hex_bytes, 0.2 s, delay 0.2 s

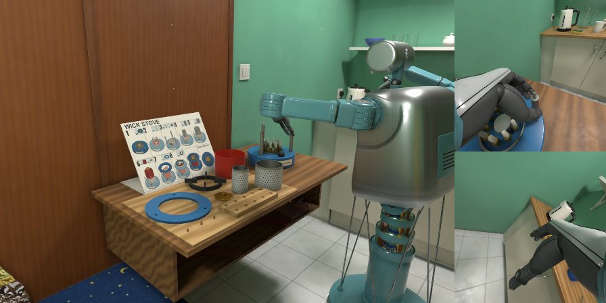R 888 254 1853, 0 100 0, -13 0 99, 96, tips 15 -12 123, 21 106 124, 4 106 125. L 327 372 1589, 58 81 2, 10 -4 -99, 33, tips 15 -23 124, 21 -71 125, 4 -71 125. Base. Camera 538, 0 29 96, 100 -2 0

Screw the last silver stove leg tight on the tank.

8008008008008008000008008008008008008008008008007FC80F80091885F6FDC838017F180080082480180081E801800800800
